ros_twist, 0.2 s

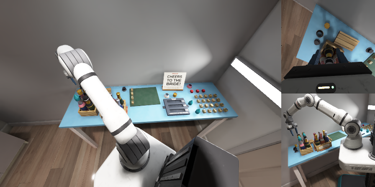R 723 -165 206, -1 0 -100, -31 -95 1, 54. Base. Head -57 49. Camera -33 84 765, 36 -55 -75, -84 -55 0

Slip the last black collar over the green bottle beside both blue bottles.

twist: {linear: {x: 0.116, y: 0.080, z: -0.236}, angular: {x: -0.01, y: -0.02, z: -0.09}}
gripper: {position: 0.054}
cmd_vel: {linear: {x: 0.000, y: 0.000}, angular: {z: 0.00}}
head: {pan: 0.00, tilt: 0.00}
